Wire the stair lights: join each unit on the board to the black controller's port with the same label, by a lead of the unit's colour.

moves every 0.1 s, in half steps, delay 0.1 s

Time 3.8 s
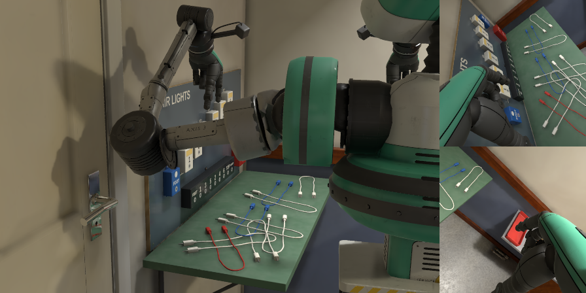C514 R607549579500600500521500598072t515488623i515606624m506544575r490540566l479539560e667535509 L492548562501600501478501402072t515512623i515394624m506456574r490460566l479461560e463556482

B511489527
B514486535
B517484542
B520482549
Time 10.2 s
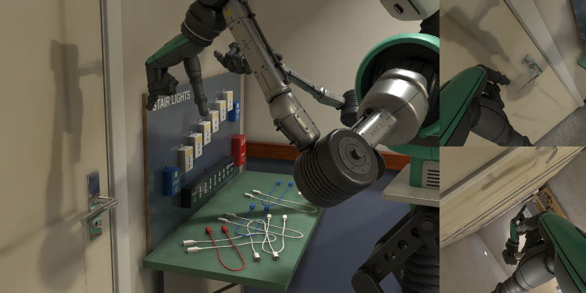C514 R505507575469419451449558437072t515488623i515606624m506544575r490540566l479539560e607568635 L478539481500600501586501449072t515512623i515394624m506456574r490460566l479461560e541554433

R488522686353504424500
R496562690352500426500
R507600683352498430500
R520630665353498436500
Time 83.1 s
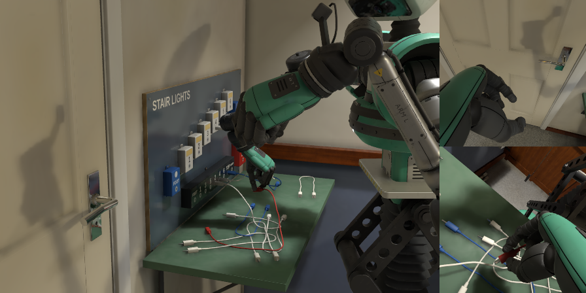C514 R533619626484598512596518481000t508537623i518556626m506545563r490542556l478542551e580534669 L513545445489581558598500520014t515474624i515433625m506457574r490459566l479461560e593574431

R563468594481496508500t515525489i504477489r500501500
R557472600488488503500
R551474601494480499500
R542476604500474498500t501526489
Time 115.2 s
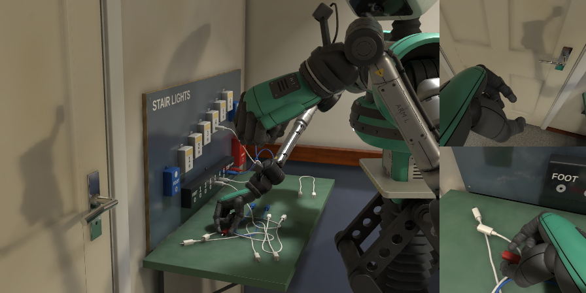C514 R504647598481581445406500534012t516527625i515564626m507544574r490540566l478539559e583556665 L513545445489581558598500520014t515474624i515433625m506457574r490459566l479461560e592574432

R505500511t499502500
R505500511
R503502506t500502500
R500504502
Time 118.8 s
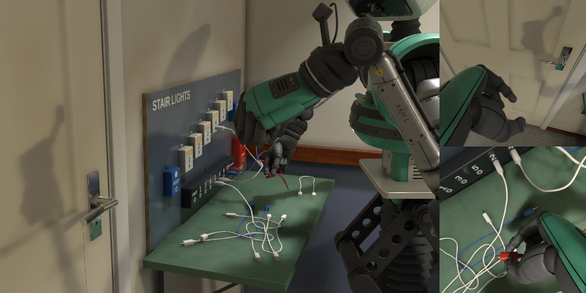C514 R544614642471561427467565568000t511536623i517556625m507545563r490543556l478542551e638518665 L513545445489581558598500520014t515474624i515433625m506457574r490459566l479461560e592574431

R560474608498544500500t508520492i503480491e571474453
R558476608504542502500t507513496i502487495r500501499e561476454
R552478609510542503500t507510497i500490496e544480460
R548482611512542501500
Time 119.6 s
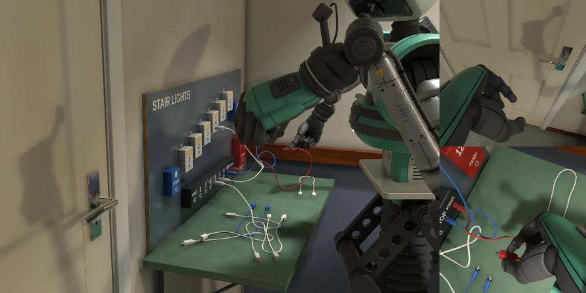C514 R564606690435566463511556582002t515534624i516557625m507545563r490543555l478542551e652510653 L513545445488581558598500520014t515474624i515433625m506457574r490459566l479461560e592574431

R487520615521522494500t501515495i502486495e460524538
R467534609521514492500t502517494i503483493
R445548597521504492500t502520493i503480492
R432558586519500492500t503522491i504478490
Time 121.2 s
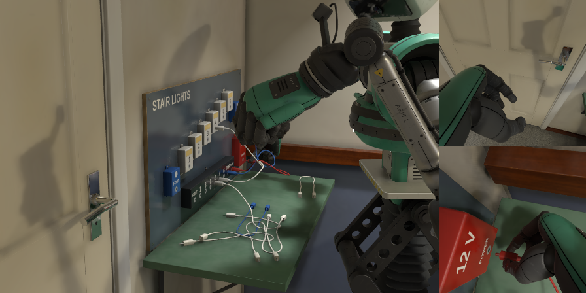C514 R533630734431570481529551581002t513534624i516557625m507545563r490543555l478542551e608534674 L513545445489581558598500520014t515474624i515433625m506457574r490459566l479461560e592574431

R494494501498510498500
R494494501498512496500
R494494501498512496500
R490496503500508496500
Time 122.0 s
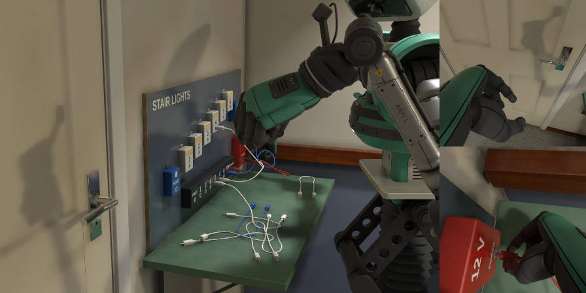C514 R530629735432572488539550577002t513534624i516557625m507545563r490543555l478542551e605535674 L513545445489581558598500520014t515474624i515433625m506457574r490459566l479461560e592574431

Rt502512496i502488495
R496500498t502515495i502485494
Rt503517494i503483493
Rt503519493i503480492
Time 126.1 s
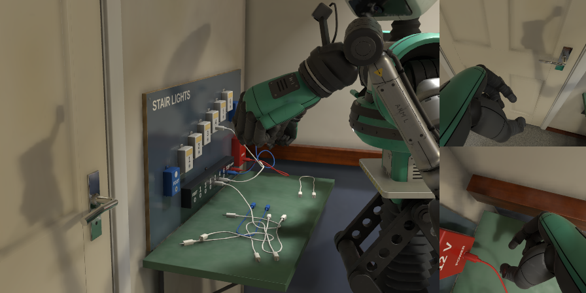C514 R554615736439576477525545586014t515526624i515567625m506544570r490541561l478539555e626528671 L513545445489581558598500520014t515474624i515433625m506457574r490459566l479461560e592574431

R600490463523434494500m500500502r500500504l500500503
R573498447528432505500m500500502r500500502
R553504433529434513500m500500502l501500501
R531508427528436521500m500500502r500500501l501500501
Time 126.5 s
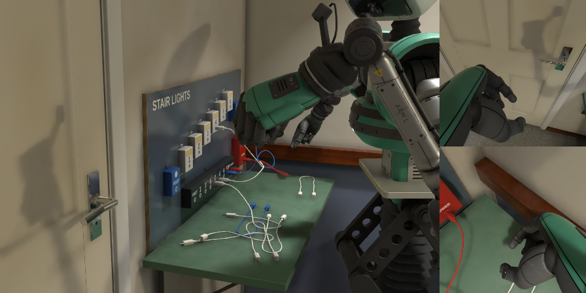C514 R574614725454582465477527593014t515526624i515567625m506544573r490540565l478539559e650533658 L513545445489581558598500520014t515474624i515433625m506457574r490459566l479461560e592574432

R519512423524436526500
R509514423519436530500
R505516426515434532500
R502516432511432529500
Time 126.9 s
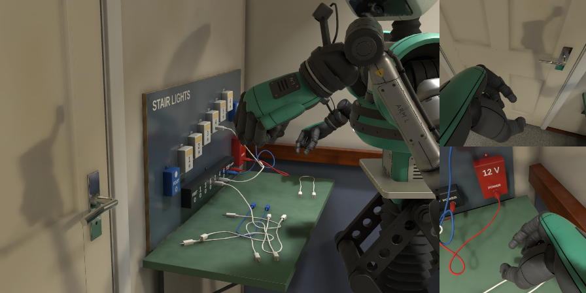C514 R577616708456578456434504575014t515526624i515567625m506544574r490540566l479539560e658554644 L513545445489581558598500520014t515474624i515433625m506457574r490459566l479461560e592574431

R498516438508430523500
R492522453507430509500
R489532469509432495500
R487556485511446487500
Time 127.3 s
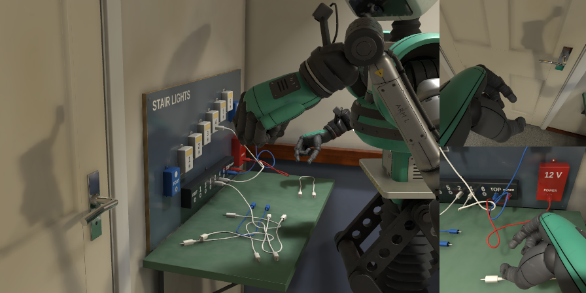C514 R576621697475578443406494534014t515526624i515567625m506544574r490540566l479539560e650562649 L513545445488581558598500520014t515474624i515433625m506457574r490459566l479461560e592574431

R491578493509464487500
R496574498507482491500
R500554500
R502528500
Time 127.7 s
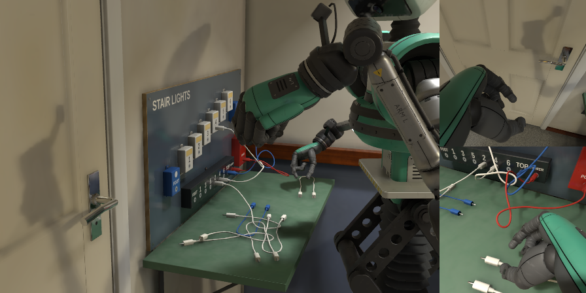C514 R575636696490582443401499517014t515526624i515567625m506544574r490540566l479539560e640565654 L513545445489581558598500520014t515474624i515433625m506457574r490459566l479461560e592574431

R500508502500500500500e493498505
hold
hold
R497506488t501502500i500498500
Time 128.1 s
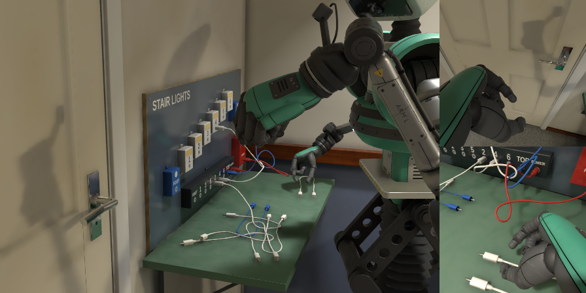C514 R575637696490582443401499517014t515526624i515567625m506544574r490540566l479539560e639565655 L513545445489581558598500520014t515474624i515433625m506457574r490459566l479461560e592574431

R492516475500500498500t501506499i501493498r500500499l500500499
R489524469498500498500t500501500i500498500r500500499l500500499
R489526469t500506499i500493499m500500499
R493528473t501514496i502486496m500500497r500500497l500500498
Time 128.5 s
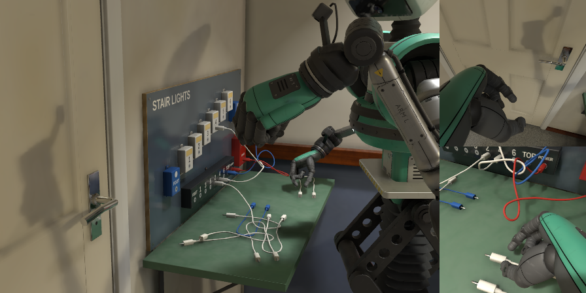C514 R573641690491581442401501517008t515530624i516563625m506544574r490540565l479539559e640567653 L513545445489581558598500520014t515474624i515433625m506457574r490459566l479461560e592574431

R494528481t500502500i500498500m499500500r500500501l500500501
R495522489500498500500t500494502i499508502m500500501
R498516496t499490503m500500502
Rt498491502
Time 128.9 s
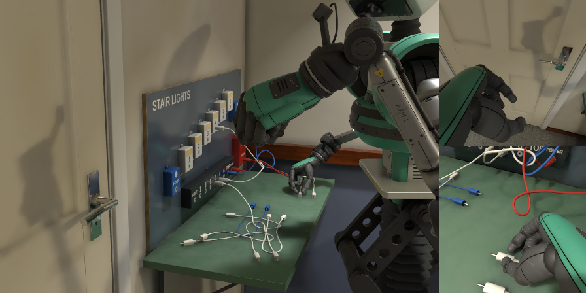C514 R572646687491581442401501516008t516531624i516563625m506544574r490540566l478539560e639569652 L513545445488581558598500520014t515474624i515433625m506457574r490459566l479461560e592574431

R500504500
hold
Rt498497501i499503500
Rt498501500i499499500
Rt499504500i500496500
R502506498i500496500
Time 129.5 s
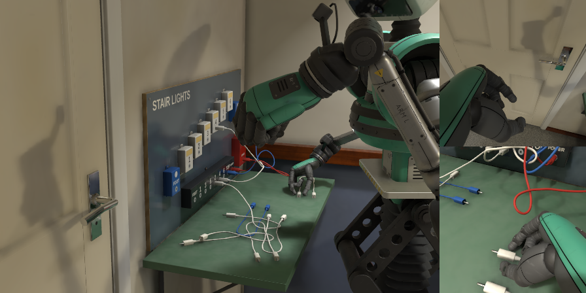C514 R572646687491581442401500516009t516530624i515563625m506544574r490540566l478539560e639569652 L513545445489581558598500520014t515474624i515433625m506457574r490459566l479461560e592574431

Rt499504500i501495500
R502504500t499504500i501495500
Rt498504500i500495500
Rt498505500
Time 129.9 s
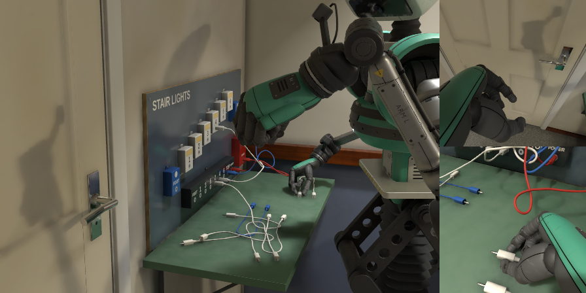C514 R572646687491581442401500516003t517533625i516559626m506544574r490540566l478539560e639569652 L513545445489581558598500520014t515474624i515433625m506457574r490459566l479461560e592574431

Rt499505498i501495498r500500499l501500499
Rt500510496i502490496m500500497r500500497l501500497
Rt500514494i503486494
Rt499514495i502487495m500500497r500500497l501500497
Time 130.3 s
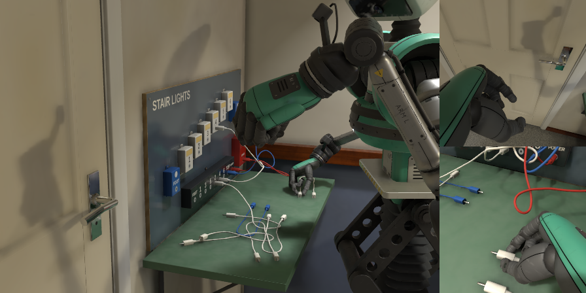C514 R572646687491581442401501516001t517534624i517557625m506544572r490540564l479539558e639569652 L513545445489581558598500520014t515474624i515433625m506457574r490459566l479461560e592574431

Rm500500497r500500497l501500497
Rm500500497r500500497
R500500500m500500497r500500497l500500498
R504488500m500500497r500500497l500500498
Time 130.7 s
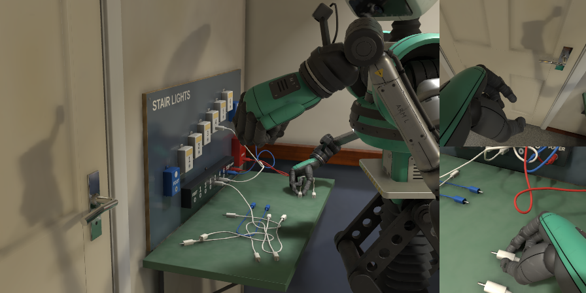C514 R572646687491581442401501516001t517534624i517557625m506544569r490540560l479539555e639569652 L513545445489581558598500520014t515474624i515433625m506457574r490459566l479461560e592574431

R506466503500504500500
R502426502498516496500t501510497i501492497m500500497r500501498l500501498
R496392500497528492500t501506499i500495499m500500497
R486384499495546487500i500494498m500501498l500501499e573410489
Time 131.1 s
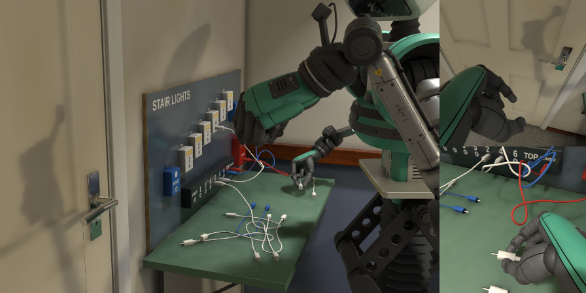C514 R572633688488581443404504527002t516534624i516558625m506544565r490540558l479540552e649561650 L513545445489581558598500520014t515474624i515433625m506457574r490459566l479461560e592574431

R474392502493560485500t501508498i501492497r499501499l500501499e560384500
R460410502489566485500t501510497i501490497m500501499e533374513
R451428503487566485500t502511496i502490496r500501499l500501499e504376522 Le502498500
R445444507485566485500t502513496i502488496m500500499r500502499e479390530
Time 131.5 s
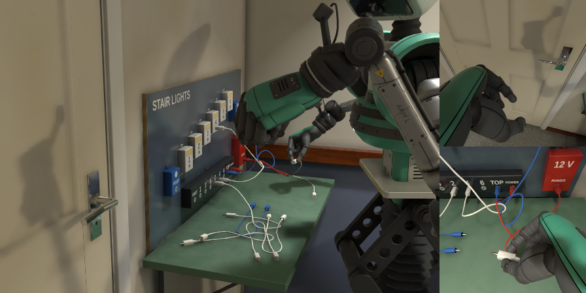C514 R564613688472580448427517566002t516534624i516557625m506545564r490541557l478541551e657536652 L513545445488581558598500520014t515474624i515433625m506457574r490459566l479461560e593573432

R441456510483564486500t502513496i503487495e456392536
R441464512481558490500i502487495e434394540
R443472511481554492500e418398536
R445482509482552494500e411412530
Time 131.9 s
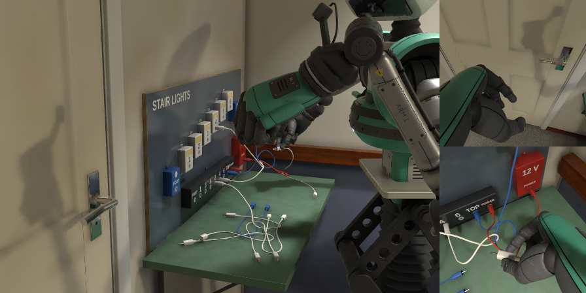C514 R551605691457577453462531587001t516535624i516557625m506545563r490543556l478542551e644513660 L513545445488581558598500520014t515474624i515433625m506457574r490459566l479461560e592574431

R445490505482548496500
R446496501480546496500t502512496i502489496e438476520
R440508500480550496500t501507498i501493498m500500499e458518524
R426524499478558500500t501506498i501494498m500500501
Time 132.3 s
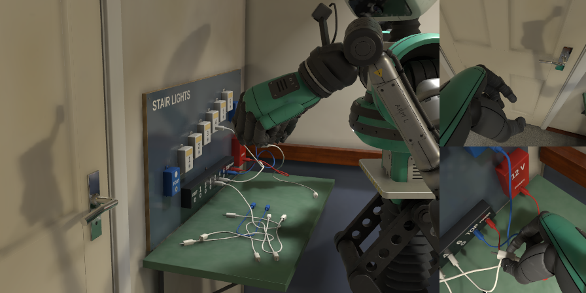C514 R538605692444573461494544590002t516535624i516557625m506545563r490543556l478542551e630507665 L513545445489581558598500520014t515474624i515433625m506457574r490459566l479461560e592574431

R417548488480558502500t501508498i501492498
R420574472484548502500t501509498i501491497m500500501
R431588461488536501500t501511497i502489496m500500499
R450586459494524501500t501512496i502487495
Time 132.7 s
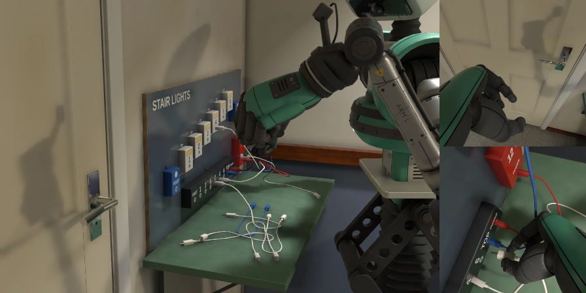C514 R521619687432568473523555581002t516535624i516557625m507545564r490543556l478542551e617523672 L513545445489581558598500520014t515474624i515433625m506457574r490459566l479461560e592574431

R467572463498514500500t500514495i502485494
R483552472t500512496i502488496
R492532483500502500500t500508498i501492498
R497514494t500507498i501493498m500500501
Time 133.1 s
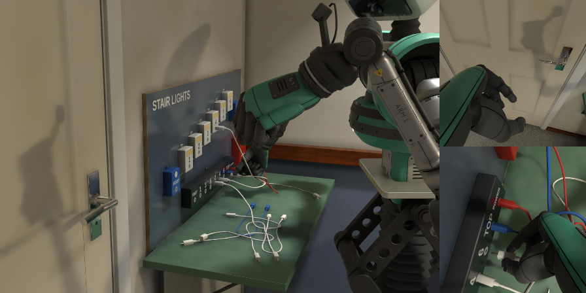C514 R516630682430568477528555579002t516535624i516558626m507545563r490543556l478542551e608531674 L513545445489581558598500520014t515474624i515433625m506457574r490459566l479461560e592574431

Rt500508498i501491497
R500502498t501510497i502489496
Rt501512497i502488496m500500499
R502502500t501514496i502486495
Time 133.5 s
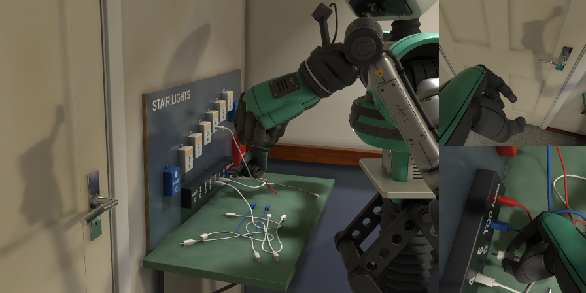C514 R516631681430568477528555579002t515534624i516557625m507545563r490543556l478542551e608532674 L513545445489581558598500520014t515474624i515433625m506457574r490459566l479461560e592574431

R504500504t501515495i502485494 B500502500
R503500508i503485494 B501504500
R505500511 B502506500
R505500513 B502508500
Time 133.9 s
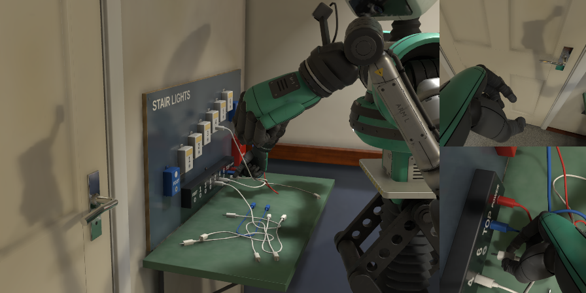C514 R516631682430568477528555579001t515535624i517557625m507545563r490543556l478542551e608532672 L513545444488581558598500520014t515474624i515433625m506457574r490459566l479461560e592574430

R506500519 B503510500
R508500521 B503511500
R510500525 B504512500
R509500527 B504514500
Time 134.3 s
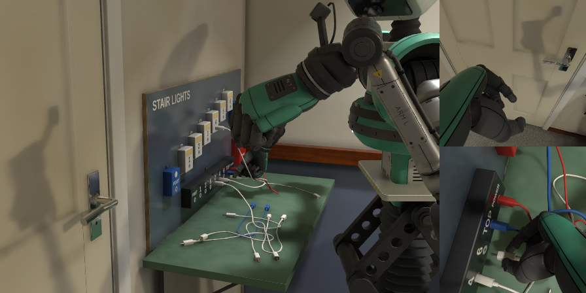C514 R516631682430568477528555579001t515535624i517557625m507545563r490543556l478542551e607531668 L511545439489581558598500520014t515474624i515433625m506457574r490459566l479461560e590574426

R509500529 B504515500
R509498529 B504515500
R511498529 B504515500
R511500531 B504516500
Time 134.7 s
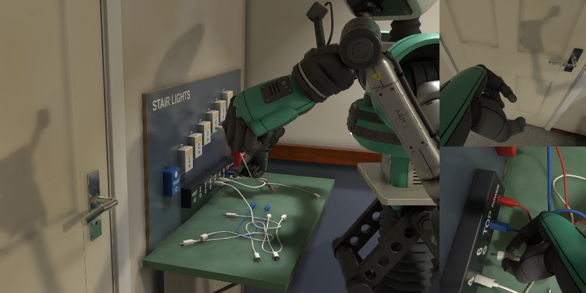C514 R516631682430568477528555579001t515535624i517557625m507545563r490543556l478542551e606530662 L508545433489581558598500520014t515474624i515433625m506457574r490459566l479461560e588574419

R509500531 B504516500
R509500529 B504515500
R509500527 B504513500
R508500525 B504512500
